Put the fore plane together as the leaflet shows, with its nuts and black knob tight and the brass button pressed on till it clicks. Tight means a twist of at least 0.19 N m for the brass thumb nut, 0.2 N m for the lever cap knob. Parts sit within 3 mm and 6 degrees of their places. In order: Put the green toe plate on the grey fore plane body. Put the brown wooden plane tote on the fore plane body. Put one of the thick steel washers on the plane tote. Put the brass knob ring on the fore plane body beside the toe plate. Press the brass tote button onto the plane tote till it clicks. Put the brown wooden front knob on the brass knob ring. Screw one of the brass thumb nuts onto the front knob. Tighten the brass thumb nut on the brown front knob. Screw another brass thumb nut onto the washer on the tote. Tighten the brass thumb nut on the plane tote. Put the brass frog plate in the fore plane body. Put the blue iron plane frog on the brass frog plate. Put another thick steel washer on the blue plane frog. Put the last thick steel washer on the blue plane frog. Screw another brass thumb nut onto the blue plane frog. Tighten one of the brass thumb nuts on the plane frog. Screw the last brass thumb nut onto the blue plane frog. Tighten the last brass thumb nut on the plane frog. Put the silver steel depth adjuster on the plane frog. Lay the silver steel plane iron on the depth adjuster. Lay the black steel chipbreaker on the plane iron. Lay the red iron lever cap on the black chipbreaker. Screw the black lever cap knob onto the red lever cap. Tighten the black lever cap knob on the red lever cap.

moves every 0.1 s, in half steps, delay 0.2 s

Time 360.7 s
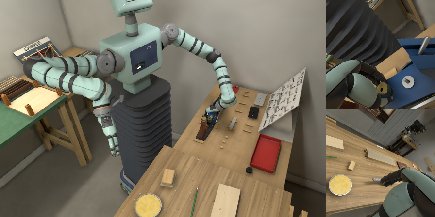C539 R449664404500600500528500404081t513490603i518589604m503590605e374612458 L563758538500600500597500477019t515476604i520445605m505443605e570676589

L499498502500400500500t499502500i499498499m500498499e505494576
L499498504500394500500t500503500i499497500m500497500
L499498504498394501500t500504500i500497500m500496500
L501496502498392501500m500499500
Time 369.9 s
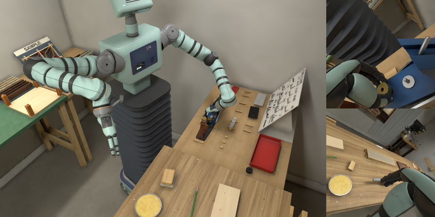C539 R449664404501600500528500404081t513490603i518589604m503590605e374612458 L563758537500600499599500485021t515477604i521445605m505444606e567682592

L501498502500398500500t500502500i500498500m500498500
L501498502499394502500t500504500i500496500m500496500
L499498504498394501500t500503500
L499498504498394499500
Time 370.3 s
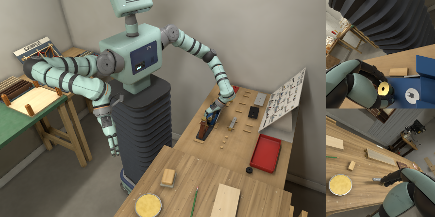C539 R449663404501600500528500404081t513490603i518589604m503590605e374612458 L563758537500600501587499550025t514480604i521442605m505441606e566683608

L499498502498394499500i499499500
L498498501498394499500t499501500i499499500
L494498500498398499500m500500499
L494496498496400499500e410576547
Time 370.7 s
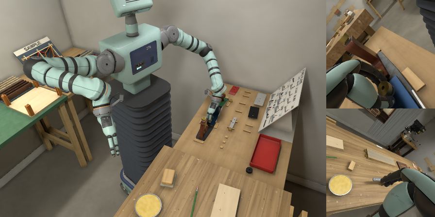C539 R449663404501600500528500404081t513490603i518589604m503590605e374612458 L563758538500600502524498597030t514482604i520440605m505439606e561682624

L498496499496396499500
L501496502499392498500
L503498503499390496500
L503498503501390496500t500498500i500503500m500502500
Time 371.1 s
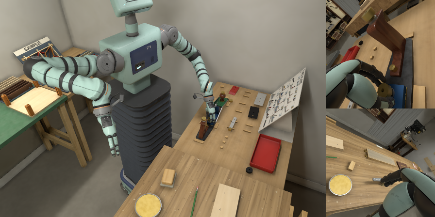C539 R449663404501600500528500404081t513490603i518589604m503590605e374612458 L563758537498600500449499586030t513482604i520439605m505439605e538701629

L501498502501392496500t500495500i500505500m500504500
L499498504503396497500i500505500m500504500e383548398
L497498503502430499500t500501500i500505500m500504500
L498498499502476499500t500501500i500505500m500504500
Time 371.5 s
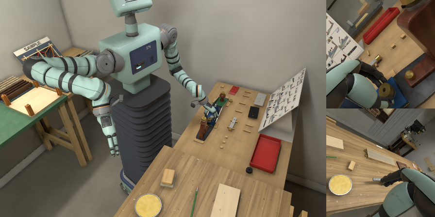C539 R448664404501600500528500404081t513490603i518589604m503590605e374612458 L563757537499600499401499516024t512480605i520444605m505443605e510716611

L502500501502534499500i500501500m500504500
L501500502501582498500t501494499i500503499m500501499e595468589
L498498506501604498500t501487497i499505498m500504498
L499498504500610500500t501480495i499508497m500506497
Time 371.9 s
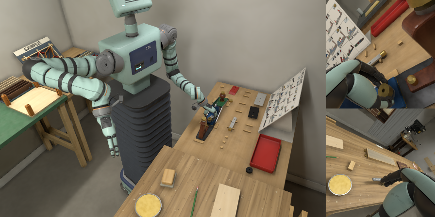C539 R449664404501600500528500404081t513490603i518589604m503590605e374612458 L563758537500600500408500540023t513481605i520446606m505445605e516714617

L498498501499610502500t501484495i499509497
L498498501499608504500t501484496i499511497m500507498
L498498501501606504500
L499496502501600502500t503484496i498510497
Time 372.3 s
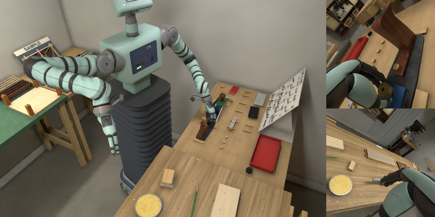C539 R449663405500600500528500404081t513490603i518589604m503590605e374612458 L563758537501600500478500597019t511477604i521446605m505445604e546695629

L503498505499594502500t505483495
L505498505500592500500
L503496505500596500500
L499496504501604502500t501485495i498512496
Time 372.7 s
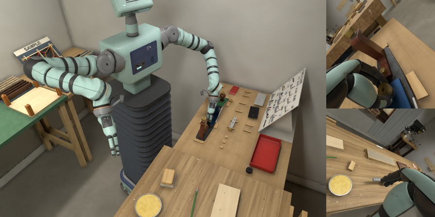C539 R449664404501600500528500404081t513490603i518589604m503590605e374612458 L563758537502600500547499588019t514476604i520445605m505446605e567676620

L499498502501608502500
L499498502499608502500
L499496502500608500500
L499496502502608499500
